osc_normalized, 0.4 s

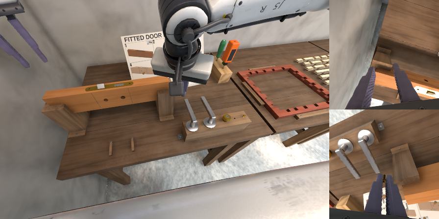R 429 -117 221, 32 -18 -93, 46 89 -1, 8. L 571 337 298, 0 0 -100, 46 -89 0, 38. Base. Head -10 53. Camera 143 -12 520, 59 -10 -80, -17 -99 0

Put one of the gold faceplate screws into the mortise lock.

[0.116, 0.474, 0.097, -0.003, 0.002, 0.448, 1.00, -0.002, 0.002, 0.000, -0.005, 0.001, 0.004, 0.40, 0.000, 0.000, 0.000, 0.000, 0.000]
